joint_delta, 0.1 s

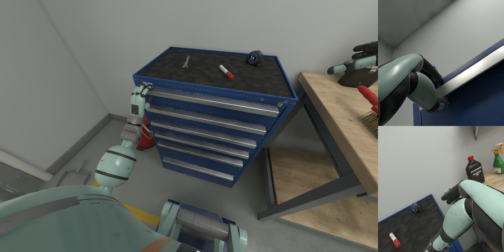R joints 58 60 -22 140 -131 86 -66, 502 -225 294, 60 63 -50, 77 -63 13, 96, tips 15 -12 123, 21 106 124, 4 106 125, -13 107 122. L joints -4 18 8 109 15 21 5, 562 340 81, 100 0 1, 1 1 -100, 19, tips 15 -29 125, 21 -64 125, 4 -63 126, -12 -63 122. Torso joints 288. Camera 123 23 396, 65 20 -73, 29 -96 0

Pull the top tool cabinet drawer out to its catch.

L500500500499500500500496t500495500i500501500m500499499r500499499
